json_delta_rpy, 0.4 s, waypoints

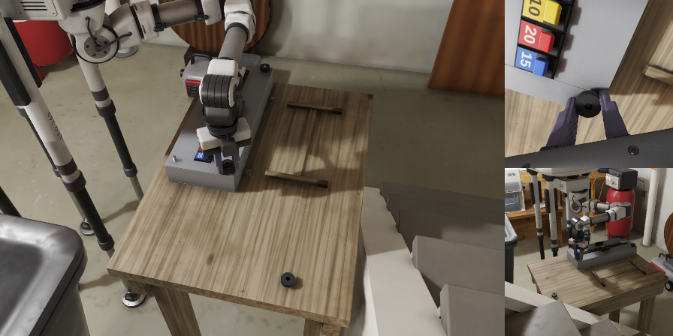R 578 -235 77, 1 0 -100, 92 38 1, 27. Base. Camera 711 -936 856, -7 67 -74, 100 7 -4

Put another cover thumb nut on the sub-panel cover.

{"arm": {"position": {"x": -3.0, "y": 0.5, "z": -3.9}, "rotation": {"roll": 0.2, "pitch": 0.3, "yaw": -16.1}, "grip": 0.38}, "base": {"forward": -0.1, "left": -0.1, "turn_left": 0.0}}
